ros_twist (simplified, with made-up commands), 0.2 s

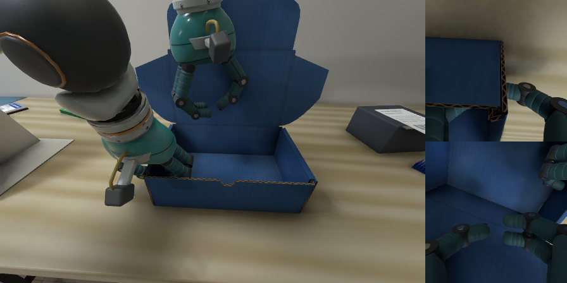R 477 -2 920, 13 -13 -98, -32 93 -17, 14, tips 0 -16 130, 12 15 131, -12 15 130. L 412 92 818, 33 -3 -94, 6 100 -1, 4, tips 0 11 128, 12 -10 130, -12 -10 130. Base. Head 0 34. Camera 196 0 1046, 82 0 -57, 0 -100 0

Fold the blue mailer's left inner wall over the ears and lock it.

right_twist: {linear: {x: 0.021, y: 0.175, z: -0.024}, angular: {x: -0.02, y: 0.00, z: 0.03}}
right_gripper: {position: 0.014}
right_thumb: {thumb_x: 0.000, thumb_y: 0.000, thumb_z: 0.000}
right_index: {index_x: 0.000, index_y: 0.000, index_z: 0.000}
right_middle: {middle_x: 0.000, middle_y: 0.000, middle_z: 0.000}
left_twist: {linear: {x: -0.001, y: 0.005, z: 0.005}, angular: {x: 0.00, y: 0.00, z: 0.02}}
left_gripper: {position: 0.000}
left_thumb: {thumb_x: 0.000, thumb_y: 0.000, thumb_z: 0.000}
left_index: {index_x: 0.000, index_y: 0.000, index_z: 0.000}
left_middle: {middle_x: 0.000, middle_y: 0.000, middle_z: 0.000}
cmd_vel: {linear: {x: 0.000, y: 0.000}, angular: {z: 0.00}}
head: {pan: 0.00, tilt: 0.00}
